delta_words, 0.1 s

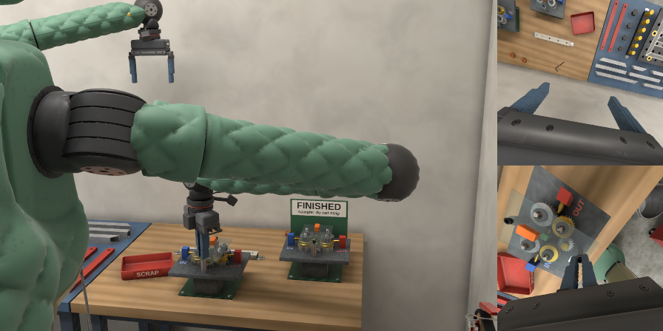R -134 590 1350, 0 100 0, 55 0 -84, 8. L -304 179 1759, 0 100 0, -98 0 19, 110. Base. Camera 718, -1 26 97, 100 3 0

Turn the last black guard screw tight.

R right 0 cw 29 close 8 L right 0
